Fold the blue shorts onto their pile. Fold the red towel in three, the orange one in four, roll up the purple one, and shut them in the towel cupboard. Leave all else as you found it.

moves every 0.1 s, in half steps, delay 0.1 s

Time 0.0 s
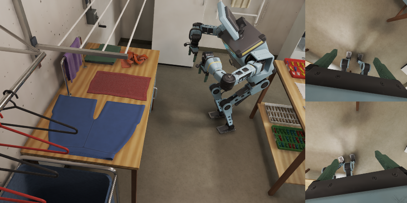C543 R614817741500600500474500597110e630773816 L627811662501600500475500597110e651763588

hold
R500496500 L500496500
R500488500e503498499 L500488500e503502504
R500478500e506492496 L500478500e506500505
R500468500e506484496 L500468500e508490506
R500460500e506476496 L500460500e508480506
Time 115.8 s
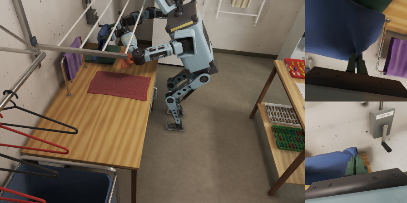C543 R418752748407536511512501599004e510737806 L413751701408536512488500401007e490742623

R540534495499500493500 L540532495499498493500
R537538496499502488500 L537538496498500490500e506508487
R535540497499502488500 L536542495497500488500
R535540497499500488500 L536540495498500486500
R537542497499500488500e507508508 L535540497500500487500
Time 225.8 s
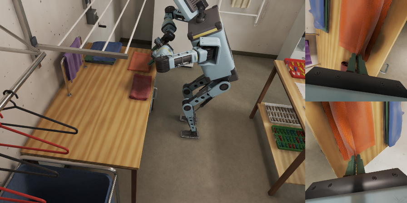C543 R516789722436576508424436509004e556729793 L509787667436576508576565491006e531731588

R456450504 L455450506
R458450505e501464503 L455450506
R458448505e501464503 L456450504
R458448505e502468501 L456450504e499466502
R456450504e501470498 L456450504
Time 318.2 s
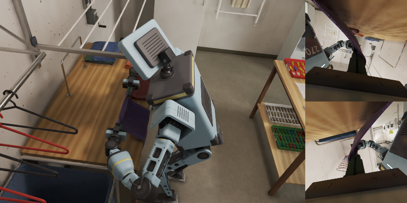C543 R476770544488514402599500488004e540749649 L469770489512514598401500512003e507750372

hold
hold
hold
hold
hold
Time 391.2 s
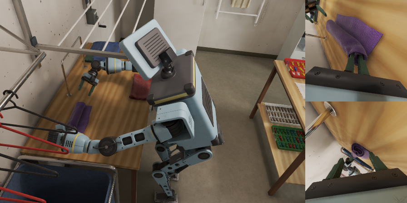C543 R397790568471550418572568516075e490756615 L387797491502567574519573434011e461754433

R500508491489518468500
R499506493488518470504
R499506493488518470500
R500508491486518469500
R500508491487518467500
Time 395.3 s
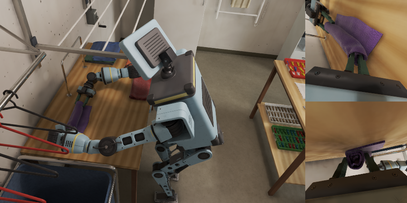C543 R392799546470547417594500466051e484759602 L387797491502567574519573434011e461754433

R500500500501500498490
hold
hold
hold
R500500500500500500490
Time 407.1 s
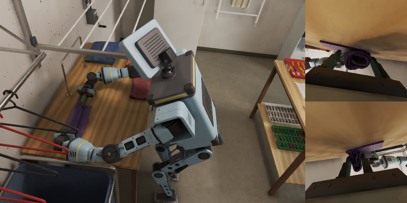C543 R392799546471547417594500467029e484759602 L387798495493547588400500492088e465761427

hold
hold
hold
L500500500500500500489
hold
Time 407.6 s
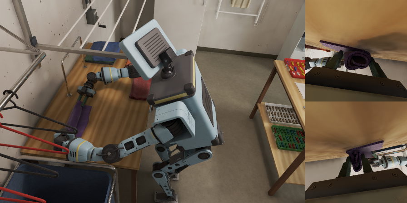C543 R392799546471547417594500467029e484759602 L387798495493547588400500492069e465761427

hold
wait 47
L500500500500500500490
L500500500500500500490
L500500500500500500491
hold
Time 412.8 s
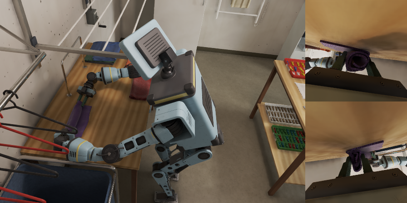C543 R392799546471547417594500467029e484759602 L387798495493547588400500492050e465761427

L500502500500500500490
hold
hold
L500500500
L500500500500500500490
hold
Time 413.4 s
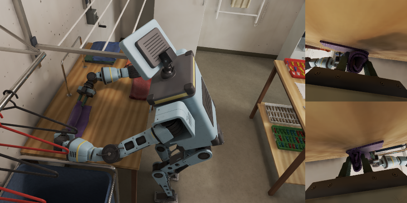C543 R392799546471547417594500467029e484759602 L387798495493547588400500492041e465762427

L498500499500500500497
hold
hold
L501502498
hold
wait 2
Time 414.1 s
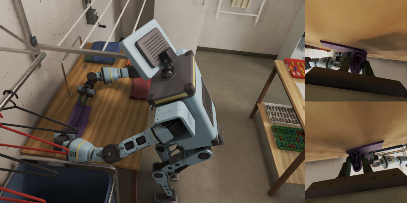C543 R392799546471547417594500467029e484759602 L387798495493547588400500492029e465762427

R503484504496496509500 L503484504506504507500e499494493
R507466508491490518500 L506468507511508514500e500498491
R508458511491488520500 L505460509513512515500e503498495
R509460509491486520500 L506462510513512515500e500502500
R509458509490486522500 L506458510515512516500
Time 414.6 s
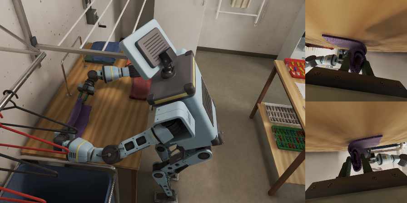C543 R394793547472539412596509473029e485759604 L388792496495539592400491498029e466761426

R509458509488488521500 L507458508514512518500
R511462510489488519500 L509460509514512518500
R511462510492486521500 L507462508514512518500
R507472508497488525500 L506474507511512523500
R506482507501490531500 L504482506506510529500
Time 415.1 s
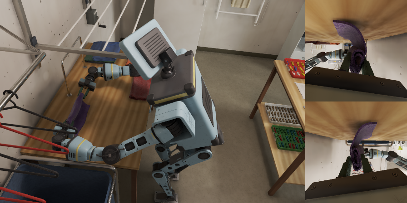C543 R396782550477526406595526484029e486759605 L390781498499527596404474506029e466761427

R506490505503492535500 L504490506504510533500
R504490506503492535500 L505490504503510535500
R504490506504492533500 L504490506503510535500
R504490506504490533500 L504490506504508533500
R504490506504490533500 L504490506504508533500
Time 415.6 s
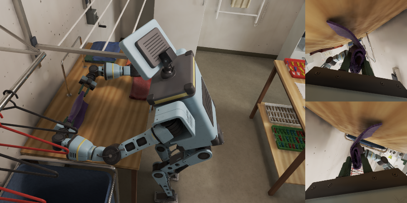C543 R398779551477522405583555493029e487761606 L391778500500522597417445513029e466762427

R505490504502492534500 L505490504504510533500
R505490504503492535500e504500506 L504488506504510533500
R506490507504492533500e502496505 L504490506504510533500
R506488507504492533500e498496504 L505490504503510535500
R505492504503492530500 L505490504503508532500
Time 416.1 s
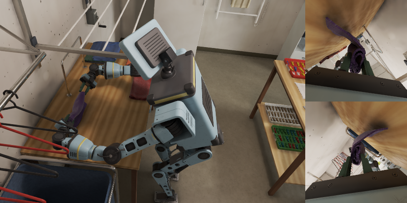C543 R399776553478519404562579501028e487761607 L392775501502518598440422516029e466763429

R503496504502494519500 L503494504502504519500
hold
hold
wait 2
R501498498502498514500 L502500501499504515500
R501498498504496529500 L504500502502508529500
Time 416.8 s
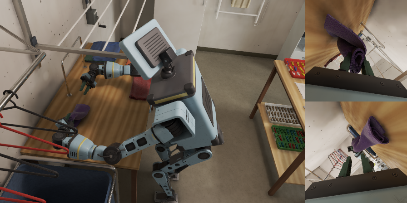C543 R399776553480518404552585505028e487760607 L393774502503517598450415516029e466764429

R502500501506494534500 L504498502502508534500e496498498
R501500503506494534500 L501500503502508534500
R501500503506494534500 L500498500501508536500
R502500501507494532500 L502500501500506533500
R502500501507494532500 L502500501500506533500
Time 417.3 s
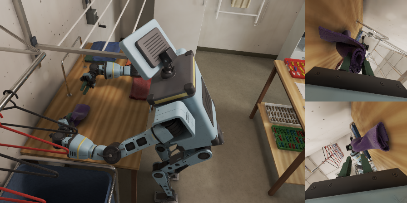C543 R399775553480517403524596512028e487761606 L393774502504517598479404518029e466763430

R502500501506494534500 L501500503502508534500
R501500503506494534500 L501500503502508534500
R501500503506494534500 L501500503502506534500
R500498500506494534500 L502500501502506534500
R500500500507494532500 L502500501502508534500
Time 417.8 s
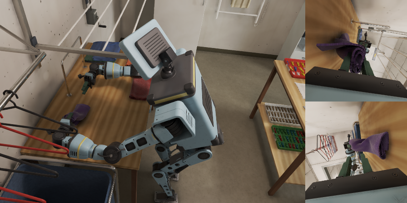C543 R400775554480516403493598518028e487762606 L394774503505517598511402517029e466764431

R502500501507494532500 L500500500500508533500
R502500501506494534500 L499498502502506534500
R502500501506494534500 L501498503502506534500
R502500501508494530500e500496504 L502500501501506531500
R499500502504496520500 L502500501500504520500
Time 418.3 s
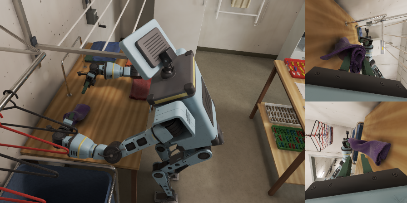C543 R400775554481517403462589523028e487763605 L394774503505517598543411513029e466765432

R499500502501500507500
hold
hold
hold
R500500500505496513500 L498502499500504513500
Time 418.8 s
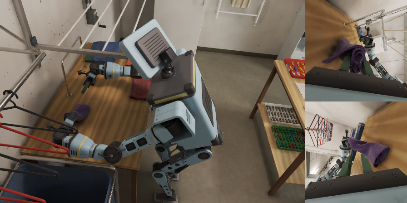C543 R400775554481517403454585524028e487762605 L394774503505518598550415513029e466765432

R500502500508492526500 L499502497501506527500
R500502500508492530500 L500502500500508533500
R501504498510494531500 L500504500500508533500
R502504501510494531500 L500504500498508532500
R502504501510492531500 L503504499498508532500
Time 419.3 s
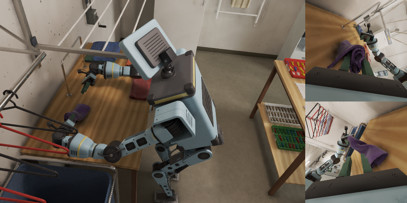C543 R400776554483519403436572526028e487762604 L394775503506519598569428509029e466764433

R500504500508492530500 L503502499500508533500e499498493
R500502500508494530500 L500504500500508533500
R500504500509494533500 L498502499497506534500
R502504501509492533500 L502502501498506532500
R502504501508492530500 L502504501498508532500
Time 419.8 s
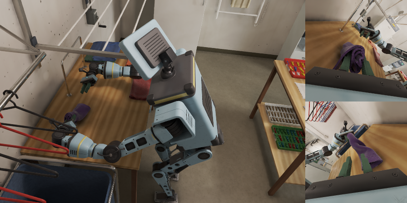C543 R400777554483522404416547526028e487762604 L394775503507522597588453505029e466764432

R500504500508494530500 L500504500498508532500
R501504498510494531500 L500502500498508532500
R501504498510492531500e502496505 L500504500498508532500
R500504500510492531500 L500504500500508533500
R499504502508494530500 L500504500500508533500
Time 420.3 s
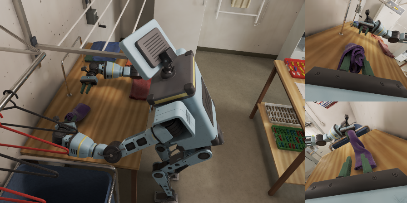C543 R401778554483526405404519522028e487762604 L394777503506525597598482498029e466764432

R500504500507494532500 L500504500498508532500
R500502500508494530500 L500502500499506530500
R500502500505496518500 L500502500500504518500
R500502500502498505500
hold
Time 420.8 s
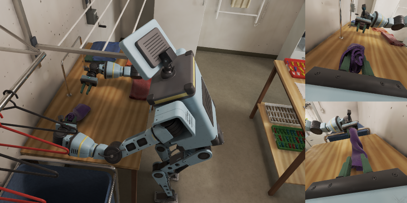C543 R401778554482528406402492517028e488763605 L394777503505527596599508492029e467765432

hold
L498512495493498497500
L495524487486496493500
L494530484485496491500
L493530486485496491500
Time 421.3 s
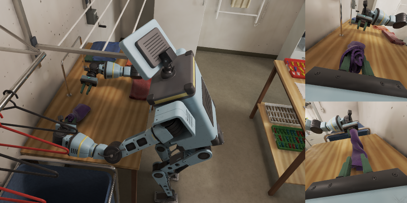C543 R401779554482528406402492516028e487763605 L394780502505532595600505493029e466765431

L493528486485496491500
L493526486485496491500
L495524487486494491500
L496522489486494491500
L494520488486494491500
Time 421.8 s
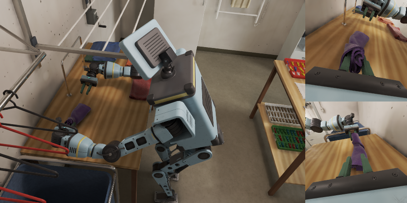C543 R401779554482528406402492516028e487763605 L392787498504544590600496497029e465763431

L494518490486494491500
L495518491487494490500
L495518491487494490500
L495520491486494491500
L495518491488494492500
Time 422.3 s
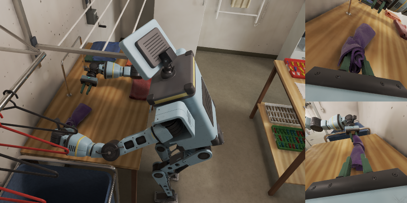C543 R401779554482528406402492516028e487763605 L391793495504554584599487504029e464760432

L496510494492496494500
hold
hold
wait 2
L500500500500500500509
hold
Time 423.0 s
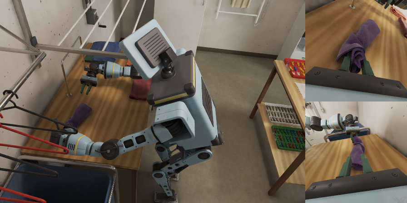C543 R401779554482528406402492516028e487763605 L390795494504559581598483508029e463759432

hold
hold
L500500500500500500508
hold
hold
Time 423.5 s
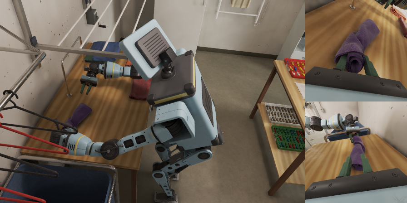C543 R401779554482528406402492516028e487763605 L390795494504559581598483508046e463759432

L501498494
L501496485
L500494480
L500494480
L500494482
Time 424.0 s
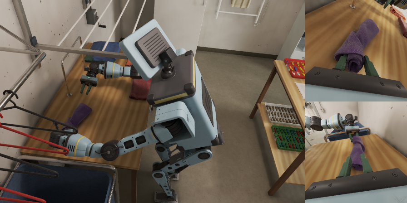C543 R401779554482528406402492516028e487763605 L390794491504559580598483508046e463759431

L498492481
L498488477
L500486471
L500484471e501488478
L500484471e500488480
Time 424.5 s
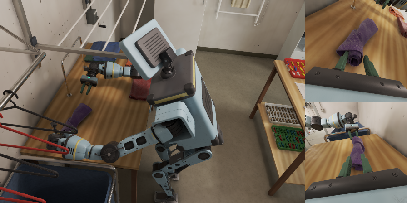C543 R401779554482528406402492516028e487763605 L390791485504559581598483508046e464758427

L498484471e500490482
L501488474
L501492485
L500496496
hold
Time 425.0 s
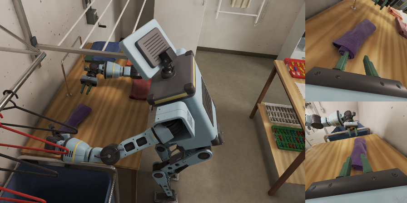C543 R401779554482528406402492516028e487763605 L390788479504559580598483508046e464756423

hold
hold
hold
R501482503504506497509 L503482499501498503500
R500466504506510496516 L504464500500494504500
R504460506508512497500 L505456498499492506500
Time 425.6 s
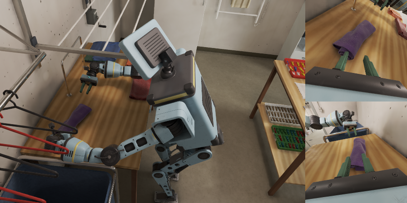C543 R401776555480529407402493519041e488763606 L390786479502559581598484509046e465756422

R502460505509512495508 L505458498501494507500
R502460505509512495500 L505458498501494507500
R500458504509512495507 L506456501500492504500
R502460505509512495500 L505456498500492504500
R502462505506512496500e506480525 L504460500502494505500
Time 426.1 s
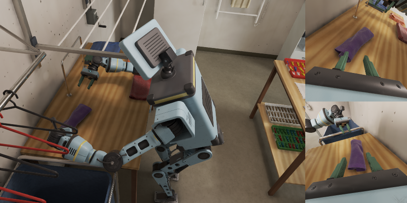C543 R401765556471538412405495530059e491761613 L392774479493559580598490516046e468757414

R502478505504508497500 L503476499
L502492501
L500500500500500500500
hold
hold
B499499500
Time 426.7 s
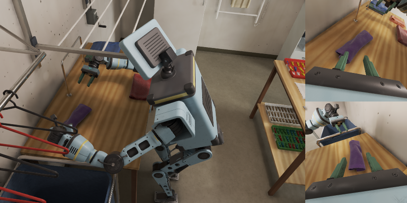C543 R401761557467541415406495534059e492758617 L392769478490558581598492518046e469757412

B496496500
R500500500 B494493500
B491491500
B488488500
B486486500
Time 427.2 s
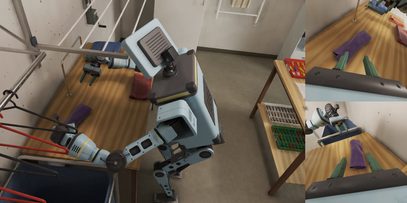C543 R404761560467540415406495534059e495758619 L396770481490558581598492518046e472757414

B484483500
B482480500
B479478500
B477476500
B475474500
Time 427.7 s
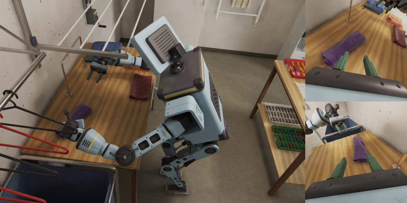C543 R415761569467540415406495534059e505758627 L407770490490558581598491518046e482757422

B473472500
B471470500
B470468500
B468467500
B467465500
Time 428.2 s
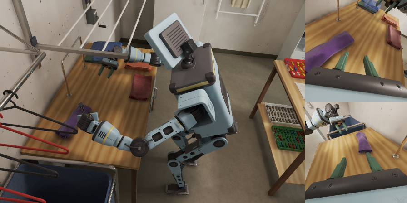C543 R433761583467540415406495534059e522758641 L424769504490558581598492518046e499757436

B466464500
B465463501
B464462501
B463461500
B462460500
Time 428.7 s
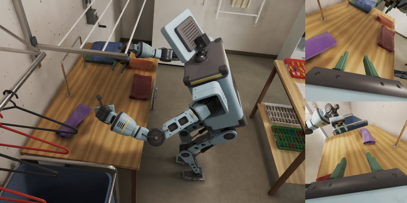C543 R454761600467540415406495534059e543758658 L445769522490558581598492518046e520757453

B462460500
B462460500
B462460500
B462461500
B462461500
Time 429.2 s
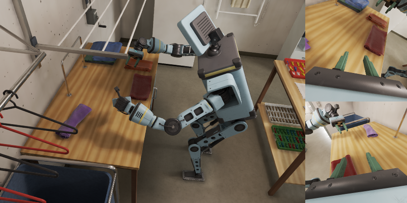C543 R477761619467540415406495534059e566758677 L468769541490558581598492518046e543757472

B463461500
B463461500
B464463500
B465464500
B467465500
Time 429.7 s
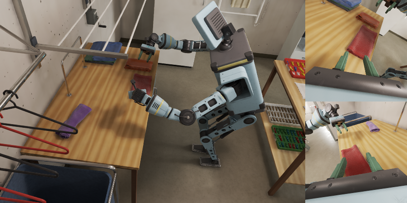C543 R499761638467540415406495534059e589758696 L491769559490558581598492518046e566757491

B468466500
B470468500
B471470500
B473472500
B475473500
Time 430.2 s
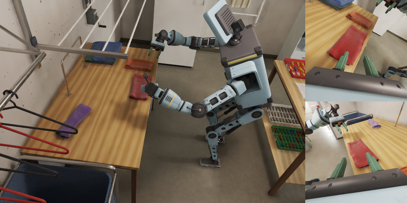C543 R518761653467540415406495534059e608758712 L510769575490558581598492518046e585757507

B477476500
B479478500
B481480500
B483482500
B486485500
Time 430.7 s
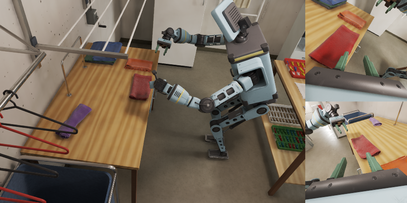C543 R531761664467540415406495534059e621758723 L523769586490558581598492518046e598757518

B488488500
B491491500
B493493500
B496495500
hold
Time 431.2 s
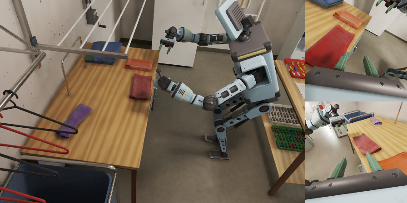C543 R537761669467540415406495534059e628758728 L529769591490558581598492518046e605757523

hold
hold
hold
hold
R512520488501512498500 L529512505499492502500
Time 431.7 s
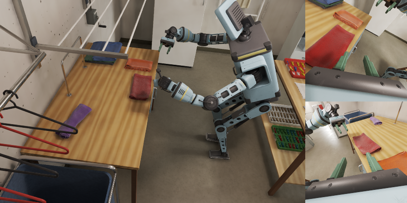C543 R537761669467540415406495534059e628758729 L529769591490558581598492518046e605757524

R523540475502526496500 L557526507499486502500
R532548469503530495500 L572532507498484504500
R532546471503530495500 L573528510498482504500
R529548472501530494500 L570530511501482503500
R528548473500530496500 L569530508501484503500
